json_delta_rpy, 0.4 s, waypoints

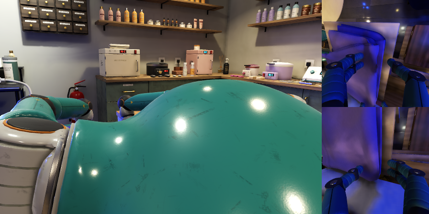R 603 -85 693, -39 -1 -92, 92 2 -39, 55, tips 0 -37 145, 12 35 147, -12 35 147. L 597 93 693, -39 -1 -92, 92 2 -39, 54, tips 0 37 145, 12 -35 147, -12 -35 147. Base. Camera -178 204 1102, 86 -45 -22, -46 -89 1

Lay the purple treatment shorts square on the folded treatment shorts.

{"right": {"position": {"x": -0.3, "y": 0.0, "z": 3.9}, "rotation": {"roll": 0.1, "pitch": -0.5, "yaw": 0.0}, "grip": 0.47, "thumb": {"thumb_x": 0.0, "thumb_y": -1.3, "thumb_z": 0.0}, "index": {"index_x": 0.0, "index_y": 2.2, "index_z": 0.0}, "middle": {"middle_x": 0.0, "middle_y": 1.5, "middle_z": 0.0}}, "left": {"position": {"x": -0.4, "y": -0.1, "z": 4.0}, "rotation": {"roll": 0.1, "pitch": -0.5, "yaw": 0.0}, "grip": 0.47, "thumb": {"thumb_x": 0.0, "thumb_y": 1.3, "thumb_z": 0.0}, "index": {"index_x": 0.0, "index_y": -3.4, "index_z": 0.0}, "middle": {"middle_x": 0.0, "middle_y": -3.4, "middle_z": 0.0}}, "base": {"forward": -0.1, "left": 0.0, "turn_left": 0.0}}
